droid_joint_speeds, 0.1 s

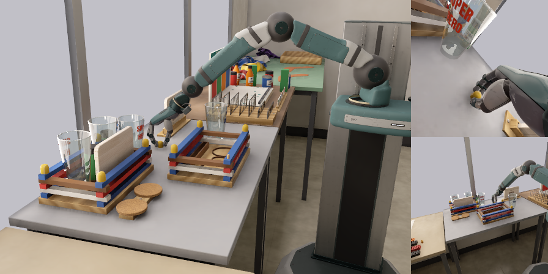R joints 69 59 72 11 0, 330 -663 818, 0 0 -100, 35 -94 0, 14, tips 15 33 123, 24 62 125, 6 63 124. Torso joints 608. Base. Camera 1518 76 1312, -86 -40 -32, -43 90 1

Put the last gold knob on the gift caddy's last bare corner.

[0.00, -0.24, 0.08, 0.16, 0.00, 1.00, 0.000, 0.000, 0.000, 0.000, 0.000, 0.000, 0.000, 0.000, 0.000, 0.001, 0.000, 0.000, 0.00]
